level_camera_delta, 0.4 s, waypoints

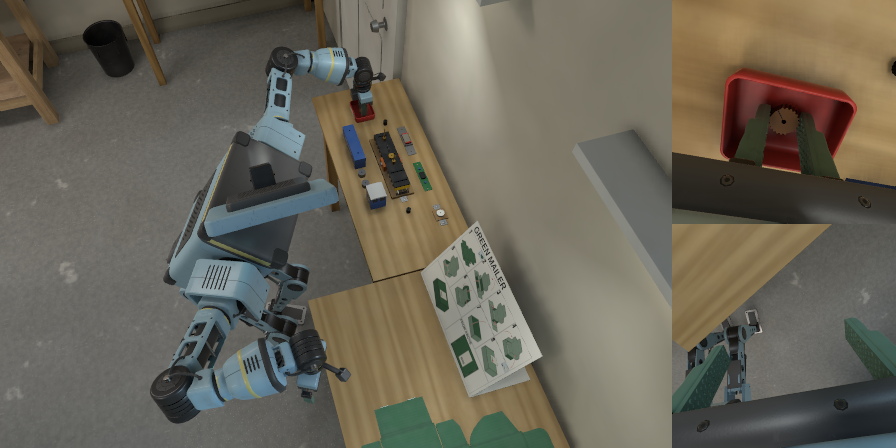R -113 1375 381, 0 100 0, -20 0 -98, 110. L 36 1627 1506, 0 100 0, 26 0 -96, 27. Base. Camera 1645, -4 86 51, 100 4 0

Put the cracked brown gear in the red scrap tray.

R500500501 L500502500500500500515 B500500500
